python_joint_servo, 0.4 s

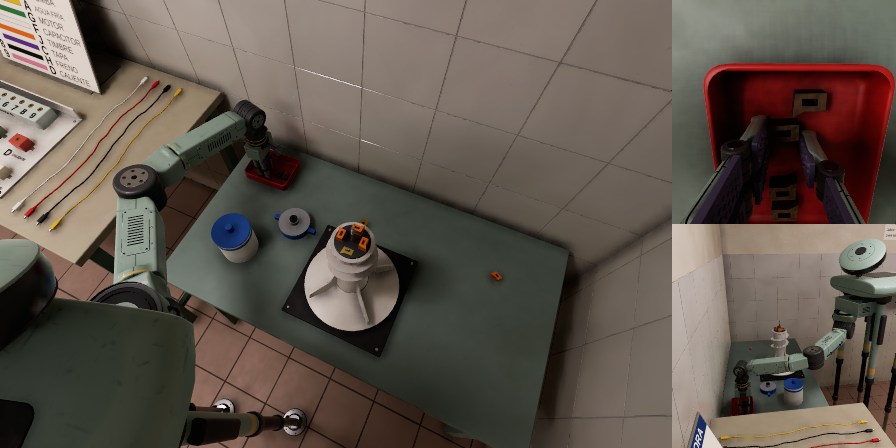R joints -32 84 99 66 92 80 73, 862 -6 13, 0 0 -100, 96 -29 1, 26. Torso joints 607. Base. Camera 135 -364 1029, 47 8 -88, 12 -99 -3
arm.servo_j([-0.567, 1.475, 1.721, 1.148, 1.599, 1.389, 1.273])
arm.gripper.move(0.026)
torso.move(0.607)
base.move(0.000, 0.000, 0.000)

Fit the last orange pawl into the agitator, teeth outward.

arm.servo_j([-0.569, 1.482, 1.717, 1.153, 1.594, 1.396, 1.271])
arm.gripper.move(0.033)
